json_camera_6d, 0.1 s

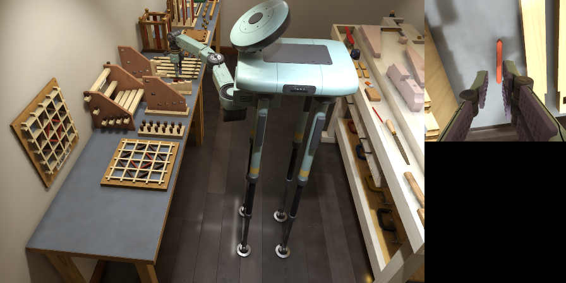R -224 -445 2050, 1 74 67, 30 -64 71, 17. Base. Camera 1133, -1 -74 -68
{"arm": {"position": [-0.224, -0.445, 2.050], "rotation": [-0.955, -0.190, 0.229, 0.297, -0.639, 0.709], "gripper": 0.017}, "base": [0.000, 0.000, 0.000]}

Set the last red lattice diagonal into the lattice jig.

{"arm": {"position": [-0.226, -0.438, 2.064], "rotation": [-0.956, -0.192, 0.223, 0.294, -0.651, 0.700], "gripper": 0.017}, "base": [0.000, 0.000, 0.000]}
